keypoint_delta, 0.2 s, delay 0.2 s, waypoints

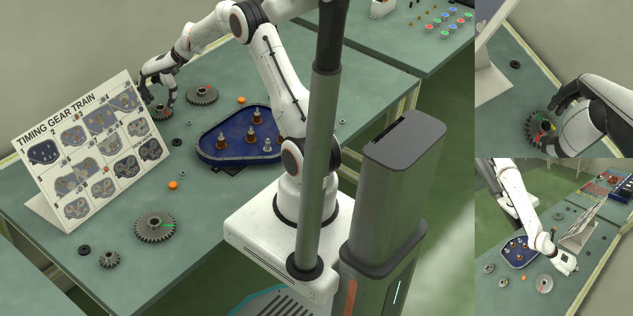R -262 1261 1687, 0 100 0, -92 0 38, 56, tips 22 28 177, 34 105 178, 9 105 178, -14 57 94, -31 56 85. Base. Camera 1322, 0 67 74, 100 0 0

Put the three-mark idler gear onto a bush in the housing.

R499507500498499502506500499t500503500i500496500m500496500r500500500l500500500 B500499500
